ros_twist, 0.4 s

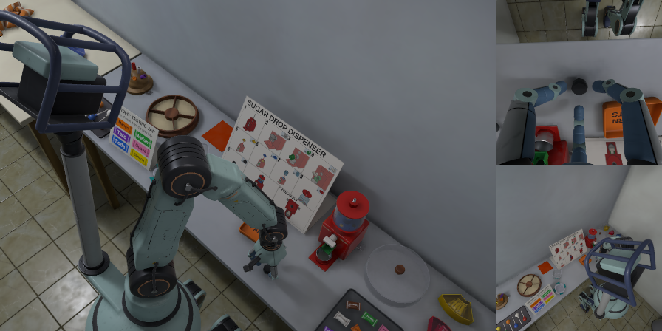R 248 -164 42, 0 0 -100, 53 85 0, 46, tips 0 -30 147, 27 16 147, -27 15 147. Base. Camera -220 -511 1324, 44 41 -80, 69 -72 1

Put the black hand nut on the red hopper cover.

twist: {linear: {x: -0.002, y: 0.003, z: -0.052}, angular: {x: 0.00, y: 0.00, z: 0.00}}
gripper: {position: 0.029}
thumb: {thumb_x: 0.000, thumb_y: 0.016, thumb_z: 0.000}
index: {index_x: -0.012, index_y: -0.004, index_z: 0.000}
middle: {middle_x: 0.014, middle_y: -0.007, middle_z: 0.000}
cmd_vel: {linear: {x: 0.000, y: 0.000}, angular: {z: 0.000}}
